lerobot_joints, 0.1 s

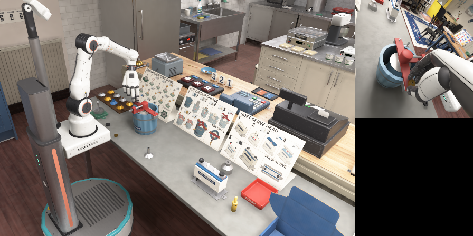R joints -15 13 109 -57 109 115, 467 10 196, 1 -1 -100, -62 -79 1, 15, tips 20 47 176, 34 84 178, 9 84 177, -14 58 82, -31 58 74. Torso joints 510. Base. Camera -546 -1427 1133, 60 60 -53, 73 -69 4
{"j1.pos": -15.4, "j2.pos": 12.8, "j3.pos": 108.5, "j4.pos": -56.7, "j5.pos": 109.2, "j6.pos": 114.7, "grip.pos": 11, "thumb_x.pos": 20.2, "thumb_y.pos": 47.5, "thumb_z.pos": 176.0, "index_x.pos": 33.8, "index_y.pos": 84.1, "index_z.pos": 178.2, "middle_x.pos": 8.8, "middle_y.pos": 84.0, "middle_z.pos": 177.4, "ring_x.pos": -14.2, "ring_y.pos": 58.3, "ring_z.pos": 81.6, "little_x.pos": -30.6, "little_y.pos": 58.3, "little_z.pos": 73.9, "t1.pos": 510.0, "forward.pos": 0.0, "left.pos": 0.0, "turn_left.pos": 0.0}

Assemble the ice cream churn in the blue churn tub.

{"j1.pos": -8.9, "j2.pos": 18.6, "j3.pos": 100.7, "j4.pos": -49.5, "j5.pos": 119.5, "j6.pos": 126.7, "grip.pos": 0, "thumb_x.pos": 24.3, "thumb_y.pos": 64.9, "thumb_z.pos": 171.1, "index_x.pos": 31.9, "index_y.pos": 74.0, "index_z.pos": 175.2, "middle_x.pos": 8.7, "middle_y.pos": 76.3, "middle_z.pos": 173.9, "ring_x.pos": -14.3, "ring_y.pos": 59.4, "ring_z.pos": 80.5, "little_x.pos": -30.2, "little_y.pos": 58.5, "little_z.pos": 72.8, "t1.pos": 510.0, "forward.pos": 0.0, "left.pos": -0.1, "turn_left.pos": 0.0}
